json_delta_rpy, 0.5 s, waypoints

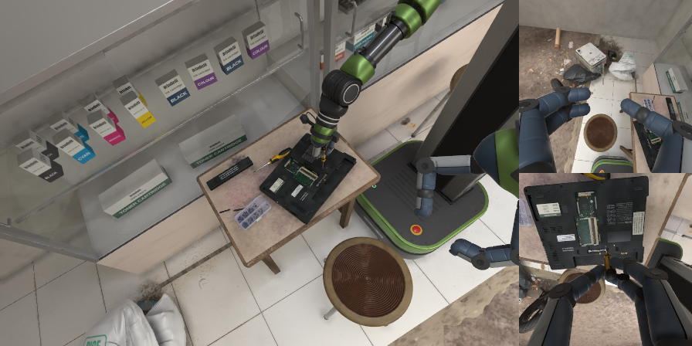R 436 -174 815, -1 -3 -100, -95 -32 2, 0, tips 0 -7 145, 12 14 146, -12 6 146. L 558 202 1234, 76 0 -64, 1 -100 1, 38, tips 0 28 129, 12 -27 130, -12 -27 130. Camera 734 207 1608, -10 -48 -87, -84 51 -18

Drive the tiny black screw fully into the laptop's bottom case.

{"right": {"position": {"x": -1.7, "y": 1.0, "z": 2.0}, "rotation": {"roll": 0.2, "pitch": -0.1, "yaw": 38.3}, "thumb": {"thumb_x": 0.0, "thumb_y": 5.9, "thumb_z": -3.1}, "index": {"index_x": 0.0, "index_y": -10.6, "index_z": -4.1}, "middle": {"middle_x": 0.0, "middle_y": -0.5, "middle_z": 0.0}}, "left": {"position": {"x": -0.4, "y": 0.0, "z": 0.6}, "thumb": {"thumb_x": 0.0, "thumb_y": 0.2, "thumb_z": 0.1}, "index": {"index_x": 0.0, "index_y": -0.1, "index_z": -0.1}, "middle": {"middle_x": 0.0, "middle_y": -0.5, "middle_z": -0.1}}}
